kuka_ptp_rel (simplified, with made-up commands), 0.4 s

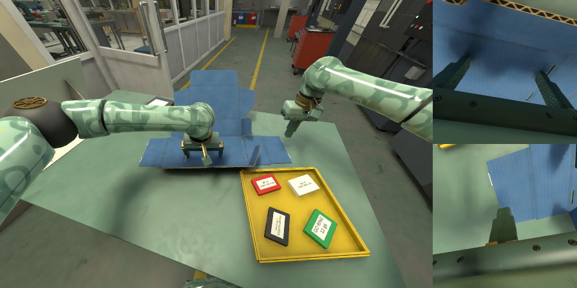R joints 101 43 -88 79 129 -109 71, 584 -271 79, -2 7 -100, -1 100 7, 0. L joints 100 19 -101 97 100 -92 109, 535 46 17, 26 0 -97, -2 100 0, 110. Torso joints 255. Base. Head 0 46. Camera 181 0 440, 69 0 -72, 0 -100 0

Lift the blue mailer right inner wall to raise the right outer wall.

R: PTP_REL {A1 -4.01, A2 1.73, A3 -0.47, A4 0.74, A5 -7.62, A6 3.53, A7 -3.21}
